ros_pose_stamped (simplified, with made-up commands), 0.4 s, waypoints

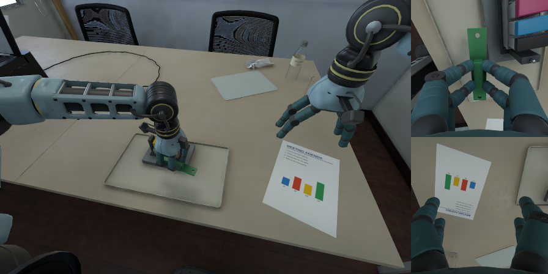R 451 -165 261, 0 0 -100, 0 100 0, 112, tips 19 -66 131, 19 66 131, -19 66 131, -19 -66 131. L 408 166 106, 0 0 -100, 97 -23 0, 7, tips 19 10 130, 19 -14 131, -19 -13 131, -19 11 130. Base. Camera 130 16 555, 65 13 -75, 20 -98 0
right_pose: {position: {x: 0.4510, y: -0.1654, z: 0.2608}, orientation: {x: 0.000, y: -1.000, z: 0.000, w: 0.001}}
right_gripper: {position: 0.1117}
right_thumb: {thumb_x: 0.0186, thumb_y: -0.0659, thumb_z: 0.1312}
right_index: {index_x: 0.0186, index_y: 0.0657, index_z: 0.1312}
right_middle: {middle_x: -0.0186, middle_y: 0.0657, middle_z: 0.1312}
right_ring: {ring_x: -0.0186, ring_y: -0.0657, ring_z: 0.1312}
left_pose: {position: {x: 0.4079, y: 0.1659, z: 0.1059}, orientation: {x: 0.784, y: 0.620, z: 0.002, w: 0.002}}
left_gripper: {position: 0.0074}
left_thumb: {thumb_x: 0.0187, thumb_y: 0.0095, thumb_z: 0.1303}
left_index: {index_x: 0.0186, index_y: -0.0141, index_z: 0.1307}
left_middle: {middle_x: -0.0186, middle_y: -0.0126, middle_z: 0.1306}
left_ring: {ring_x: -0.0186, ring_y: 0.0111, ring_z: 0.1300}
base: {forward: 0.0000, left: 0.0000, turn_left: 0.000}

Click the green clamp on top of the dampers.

right_pose: {position: {x: 0.4516, y: -0.1649, z: 0.2605}, orientation: {x: 0.000, y: -1.000, z: 0.000, w: 0.001}}
left_pose: {position: {x: 0.4861, y: 0.2247, z: 0.1352}, orientation: {x: 0.725, y: 0.688, z: 0.002, w: -0.001}}
left_gripper: {position: 0.0000}
left_thumb: {thumb_x: 0.0185, thumb_y: -0.0101, thumb_z: 0.1192}
left_index: {index_x: 0.0186, index_y: 0.0179, index_z: 0.1117}
left_middle: {middle_x: -0.0186, middle_y: 0.0183, middle_z: 0.1117}
left_ring: {ring_x: -0.0186, ring_y: -0.0168, ring_z: 0.1130}
